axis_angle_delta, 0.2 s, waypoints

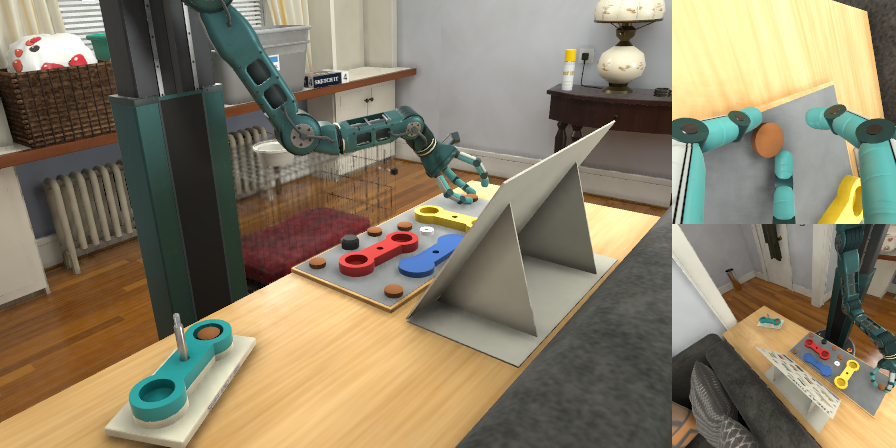R 410 477 35, 71 27 -65, 61 -70 37, 46, tips 0 -32 152, 27 16 152, -27 16 152. Base. Camera 1026 -680 490, -63 67 -38, 74 67 -5

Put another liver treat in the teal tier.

position: 0.0 -0.1 -0.3; rotation: -0.86 0.51 -0.01 0.3; gripper: 2.8; thumb: 0.0 0.8 -0.3; index: -1.0 -0.6 -0.4; middle: 1.0 -0.6 -0.4
